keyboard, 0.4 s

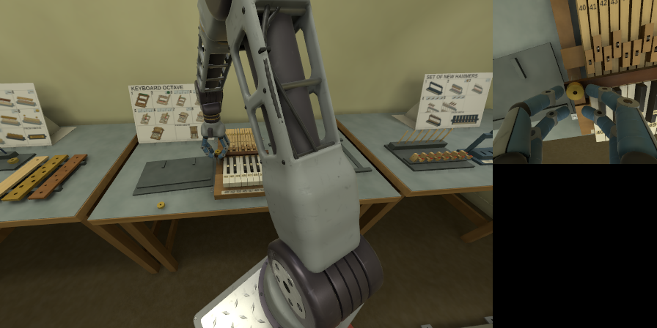R -128 443 552, 0 100 -8, 100 -1 -8, 32, tips 18 -24 146, 18 24 146, -18 18 145, -18 -17 145. Base. Head -35 43. Camera 542, 0 68 74, 100 0 0

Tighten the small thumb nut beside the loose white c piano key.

> d13 w7 q51 x1 thumb 1 0 1 index 0 -1 0 middle 0 1 1 ring 0 -2 1
